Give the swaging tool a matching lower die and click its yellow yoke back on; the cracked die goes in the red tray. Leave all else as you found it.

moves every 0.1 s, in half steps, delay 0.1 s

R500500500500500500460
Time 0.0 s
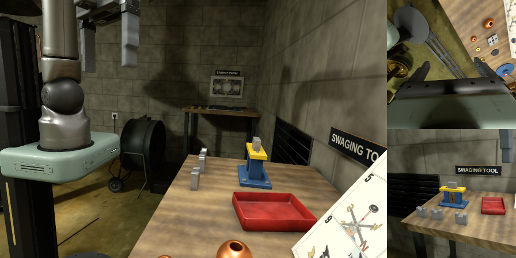C511 R463495342501600492579494438110e405419414

R507502505500502497500
R518506513501506492500
R540516527502512483500
R562524542504518473500
R578530552506524469500
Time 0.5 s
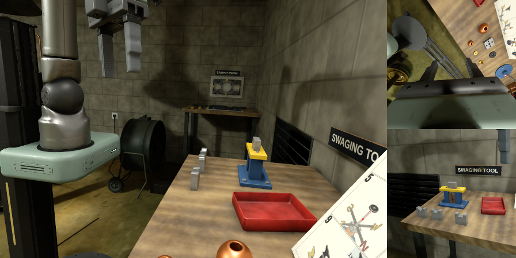C511 R471499347512599493572486432070e404418415

R586532559506526469500
R591534562509528472500
R590534564510528477500
R590536564510528484500
R587536563511528488500
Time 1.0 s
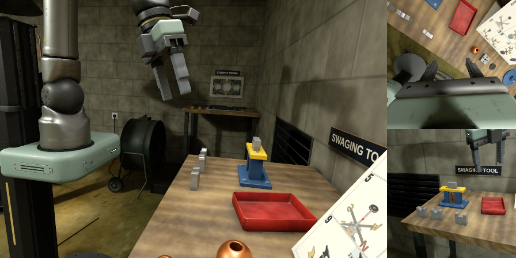C511 R496508364533594494547478414070e408419416

R586536562511528491500
R583534561510528497500
R584536563512528498500
R584536563510528497500
R583536561510528497500
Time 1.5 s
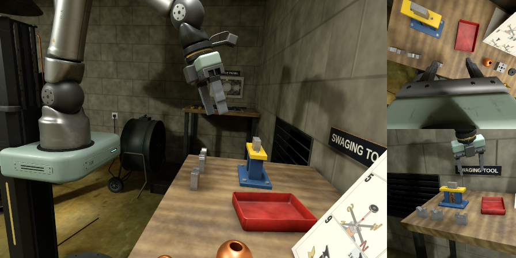C511 R519518381535594494521486403070e423422414

R584536563510528497500
R584536563510528497500
R583536561512528498500
R581534558512526498500
R576532557509524498500
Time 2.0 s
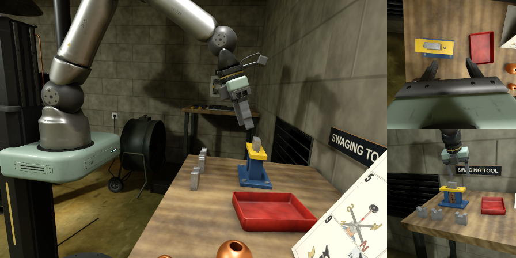C511 R542528398534594495495496400070e444430418

R559526545506520498500
R539518530506514498500
R520508515503508497500
hold
R501500502
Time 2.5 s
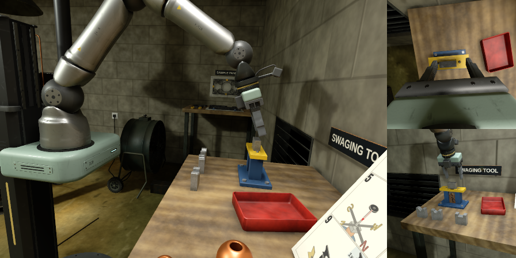C511 R552532406535593494483500401070e452435422

hold
hold
R500506503
R498514510
R499528514
R499540511
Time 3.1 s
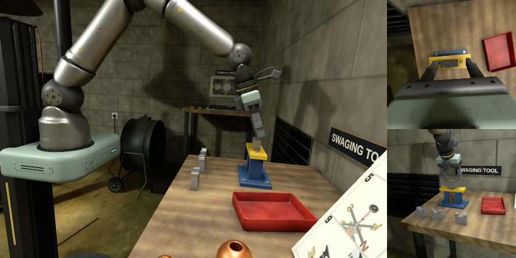C511 R551535407535593494483500401070e453436423

R499544508
R498534504
R498520501
R500508500
hold
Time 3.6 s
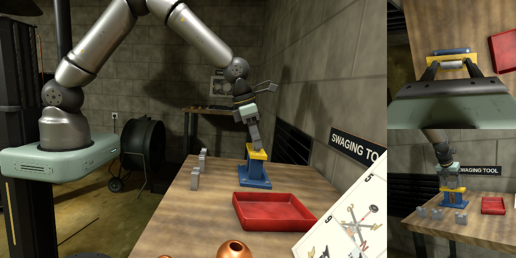C511 R551543408535593494483500401070e456438423

hold
R500500500500500500460
R500500500500500500460
R500500500500500500460
R500500500500500500490
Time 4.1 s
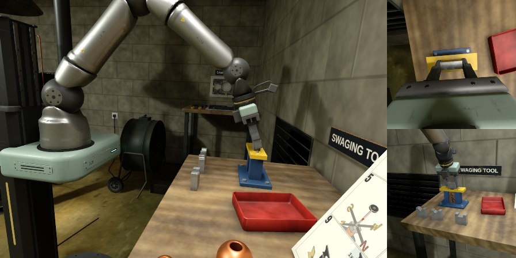C511 R551543409535593494483500401050e456438423

R500500500500500500490
R500492500500500500490
R500482500
R500460500
R500438500
R500434500
R500450500
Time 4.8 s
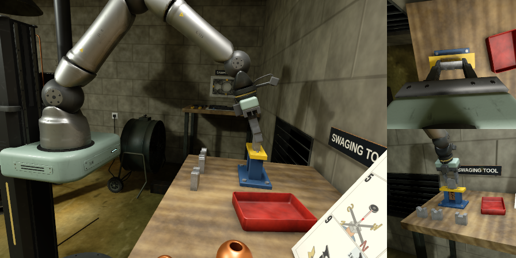C511 R551534409535594494483500401050e452435423

R500472500
R500492500
hold
hold
R497498500
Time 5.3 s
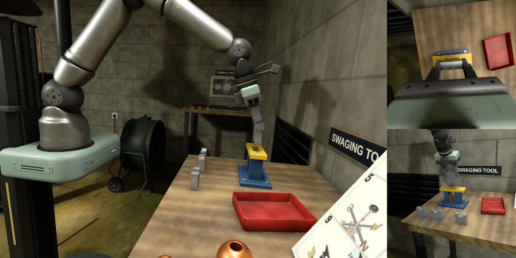C511 R551530408535593494483500401050e450434423

R488496502
R474496506
R451502509
R432514511
R429536511
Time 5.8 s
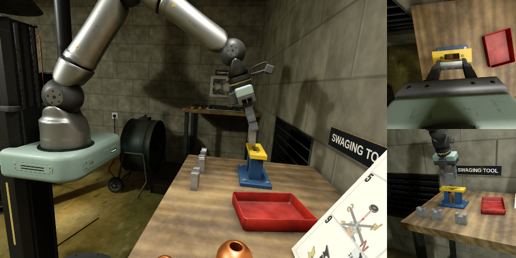C511 R543531410535593494483500401050e444430424

R436562510
R458580508
R478586505
R493576501
R496558498
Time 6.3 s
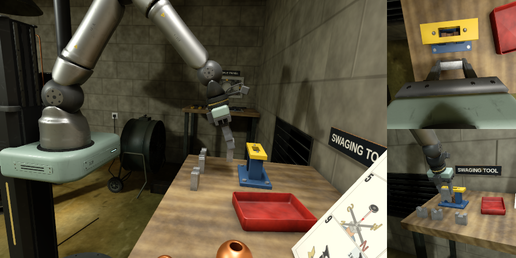C511 R532550412535593494483500401050e448433424

R497538500
R498524501
R500510500
hold
hold
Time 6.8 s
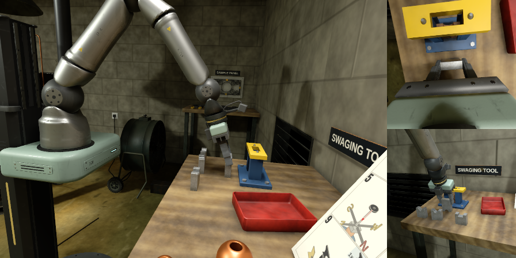C511 R532559412535593494484500401050e452435424

hold
R500500500500500500517
hold
hold
hold
R498494501
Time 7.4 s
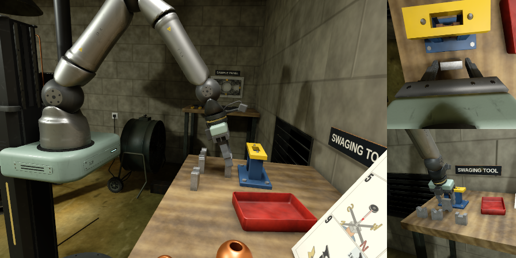C511 R532558412535593494483500401067e452435424

R498480501
R504460499497490503500
R513444497492474506500
R520444496487458513500
R523456497485446517500
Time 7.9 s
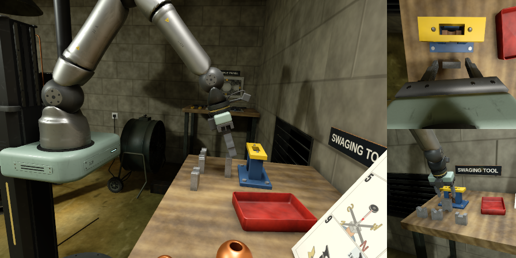C511 R534548411531595495502494400067e448433422

R527470496484438518500
R528478493485436517500
R527484496488436517500e526520481
R527488496491436518500
R529492497491436518500
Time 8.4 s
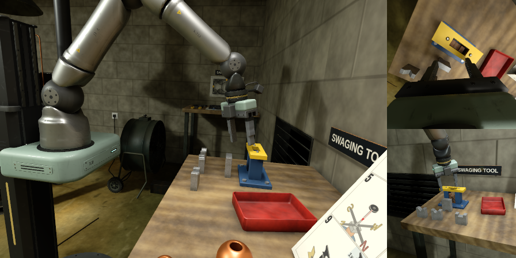C511 R541541410517598498560488421067e454437416

R527494496493434516500
R527496496494434515500
R526500494497434515500
R525510496499440514500
R520524496500452510500
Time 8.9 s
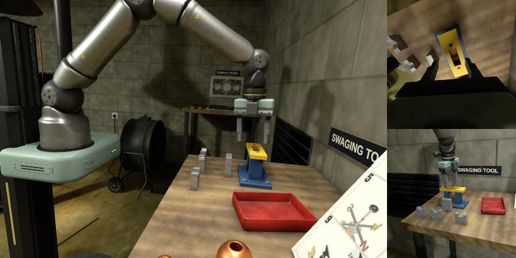C511 R549541409503600499595497470067e464447409

R514532499501470507500
R507532499500486503500
R501526502
hold
hold
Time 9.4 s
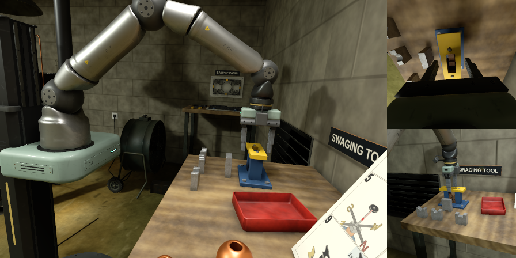C511 R550548409500600500599500484067e468452408

hold
R500500500500500500460
R500500500500500500460
R498500501500500500460
R500500500502500499490
R500498500502500499490
R500492500500500500490
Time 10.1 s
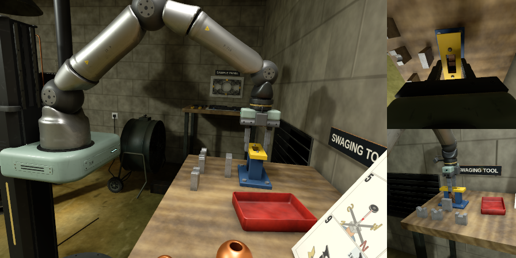C511 R550548409500600500599500484046e468452408

R500482500
R500470500
R498456501
R497462500
R500470500
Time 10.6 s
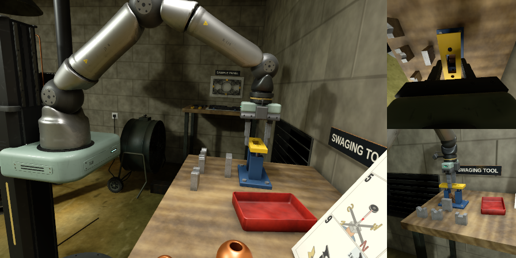C511 R550542409500600500599500484046e466449408

R500482500
R500494500
hold
hold
R498496507500490500500
R494494518500476500500
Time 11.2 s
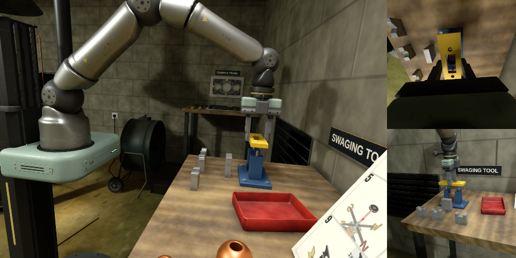C511 R550540409500600500599500485046e465449408

R488490530500460500500
R486490540502446499500
R482492545502440499500
R482494545500438500500
R482496545500438500500
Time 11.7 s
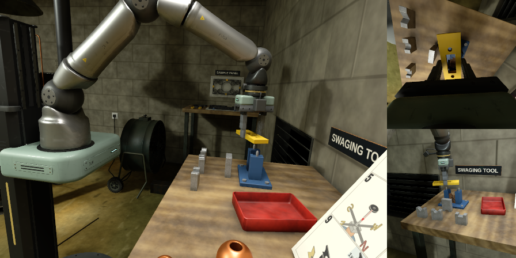C511 R546538419500600500595500530046e463446408

R482498545500438500500
R482502545500436500500
R482504545500436500500
R482510545500438500500
R482518545500438500500
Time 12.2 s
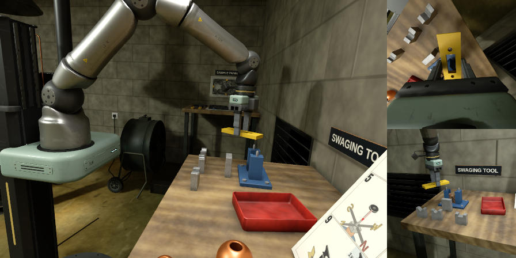C511 R542539431500600500561500579046e462445409

R482536545500438500500
R484552541500444500500
R490574529500462500500
R494588515500482500500
R498582504500494500500
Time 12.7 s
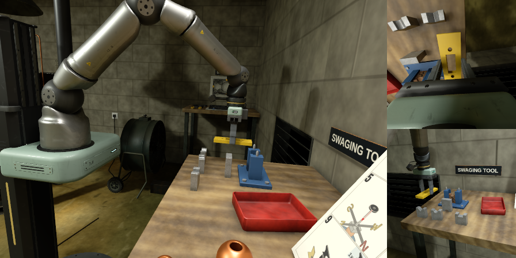C511 R538555441500600500518500598046e468451409

R498566501
R499544498
R499526498
R498510501
hold
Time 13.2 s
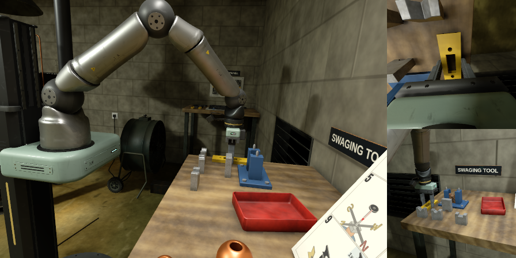C511 R538569441500600500517500599046e472457409

R500498500
hold
R500500500500500500517
hold
hold
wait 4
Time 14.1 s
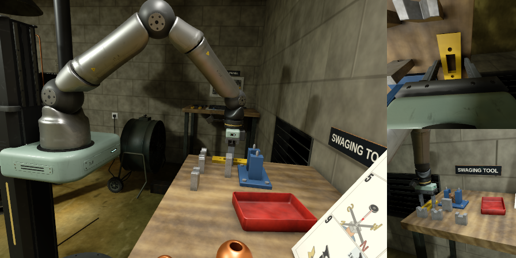C511 R538569441500600500517500599063e472457409

hold
R500498500
R502488499
R502472496500506500500
R505450483500522500500
R510434471500540500500
R516430459500554500500
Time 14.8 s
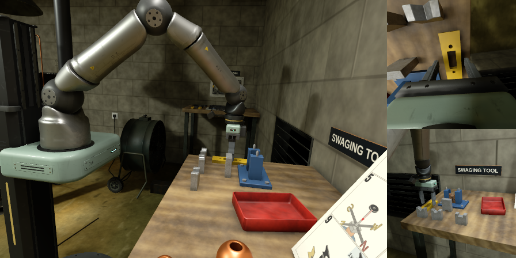C511 R539561439500600499528500596063e468452409

R519436454500564500500
R518444452501566502500
R519450454500566500500
R518456452500566500500
R518462452500566500500
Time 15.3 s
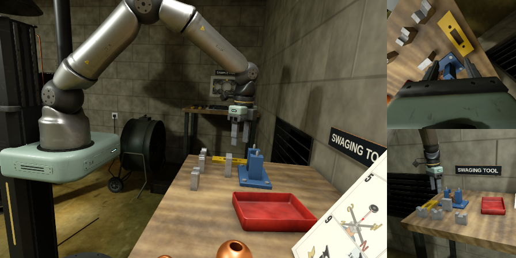C511 R544545426500600500578500563063e464447408

R518470452500564500500
R519476454500564500500
R518488452500566500500
R518506455500564500500
R512542464500550500500
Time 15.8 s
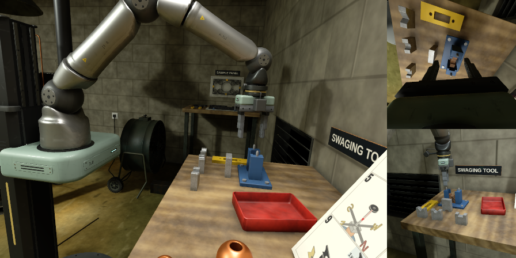C511 R548539413500600500600500505063e465448408

R510574477500534500500
R506590488500516500500
R502586496500504500500
R500562500
R500540500
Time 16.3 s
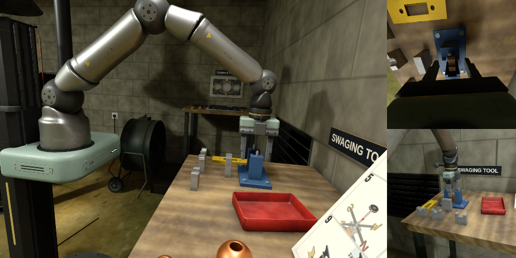C511 R550559409500600500599500483063e472456407

R500518500
R500506500
hold
hold
R500498500500500500460
R500498500500500500460
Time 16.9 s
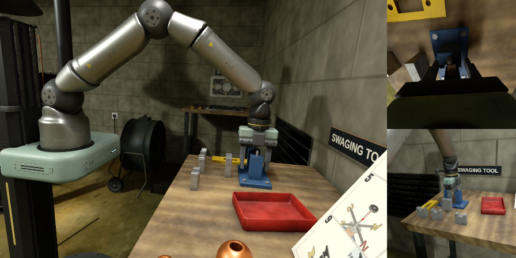C511 R550562409500600500599500484060e472457407

R500500500500500500460
R500500500500500500477
R500498500
R500488500
R500470500
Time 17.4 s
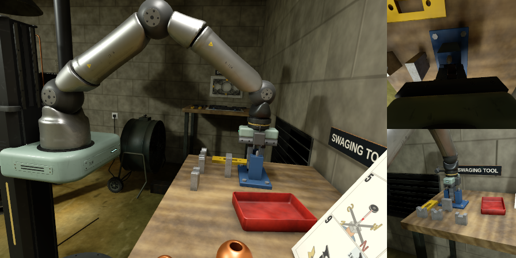C511 R550561409500600500599500484019e472457407

R500438500
R500412500
R500400500
R499406493
R497432464500498500500
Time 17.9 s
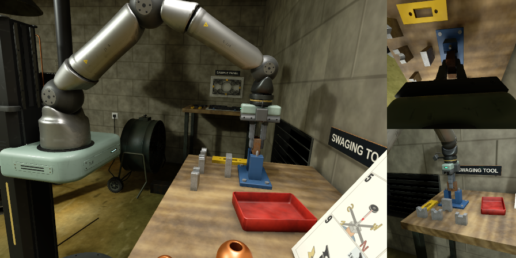C511 R550540408500600500599500484019e465449407

R494464433
R493496408500496500500
R492514398500494500500
R491526397
R491534399500496500500
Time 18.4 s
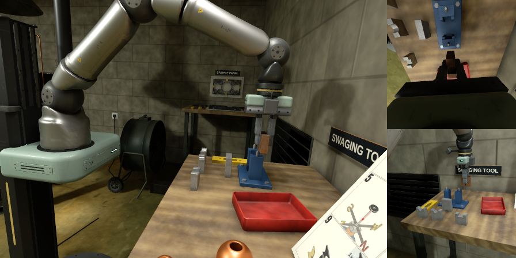C511 R548539384500600500599500487019e464450397

R492538401500494500500
R491542402
R490544411499496498500
R491544422499496498500
R496536447
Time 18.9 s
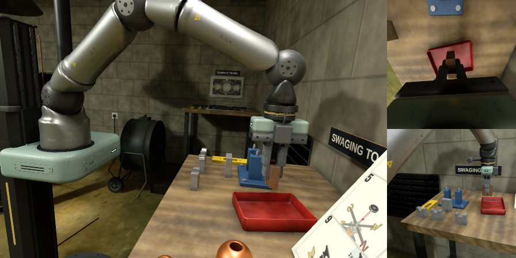C511 R546551359500600501600500492019e465459384

R499526473
R500510490
hold
R500498500
hold
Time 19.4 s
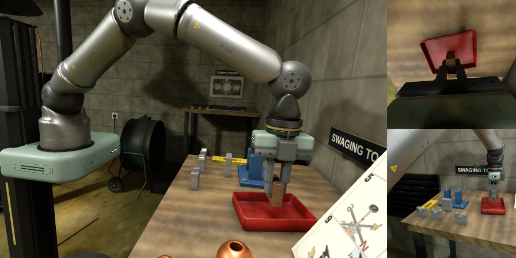C511 R545555355500600500600500492019e466462382

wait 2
R500506500
R500518500
R500532500
R500538500e514516501
R500532500
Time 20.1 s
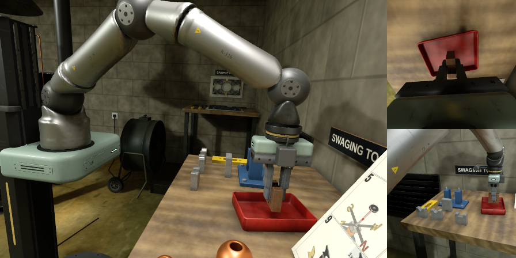C511 R546560355500600500600500492019e468464382

R500522503
hold
R500502500
hold
hold
R500502500500500500523
